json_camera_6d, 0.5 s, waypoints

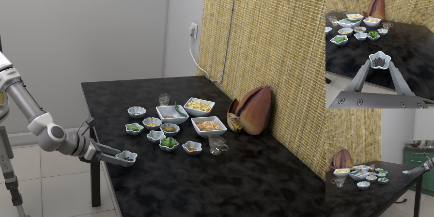R -139 159 1180, 73 31 61, 47 41 -78, 54. Camera 713, 6 -90 -44
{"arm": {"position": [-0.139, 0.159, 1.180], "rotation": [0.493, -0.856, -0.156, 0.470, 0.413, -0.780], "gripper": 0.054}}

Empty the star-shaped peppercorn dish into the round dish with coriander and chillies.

{"arm": {"position": [-0.080, 0.088, 1.219], "rotation": [0.431, -0.902, 0.024, 0.524, 0.229, -0.820], "gripper": 0.044}}
